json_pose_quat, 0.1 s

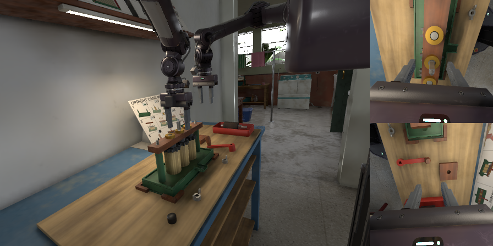R 480 -258 243, 0 0 -100, 100 -2 0, 40. L 475 11 196, 0 0 -100, -100 3 0, 66. Base. Camera 119 543 376, 51 -82 -26, -86 -50 -8
{"right": {"position": [0.480, -0.258, 0.243], "rotation": [0.001, 0.714, 0.700, -0.001], "gripper": 0.040}, "left": {"position": [0.475, 0.011, 0.196], "rotation": [0.001, -0.696, 0.718, 0.001], "gripper": 0.066}, "base": [0.000, 0.000, 0.000]}

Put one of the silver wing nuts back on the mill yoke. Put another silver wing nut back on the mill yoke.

{"right": {"rotation": [0.002, 0.715, 0.700, -0.001]}, "left": {"position": [0.466, 0.018, 0.228]}}
